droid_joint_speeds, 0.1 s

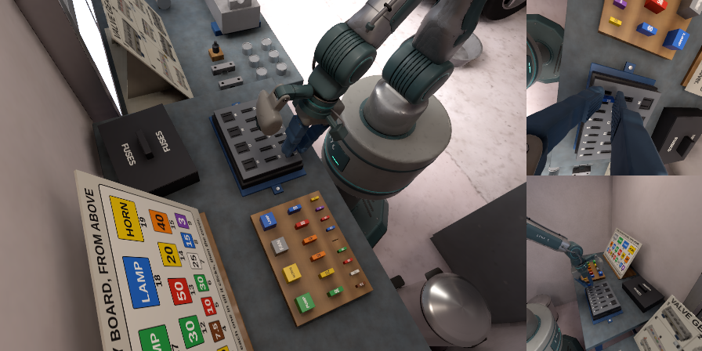R joints -20 -3 133 -5 35 106, 403 124 943, 25 4 -97, 96 13 25, 18. Torso joints 64. Camera 602 475 1524, -19 -45 -88, -96 26 7

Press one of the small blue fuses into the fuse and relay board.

[0.00, 0.00, 0.00, 0.00, 0.00, 0.00, 0.85, 0.000]
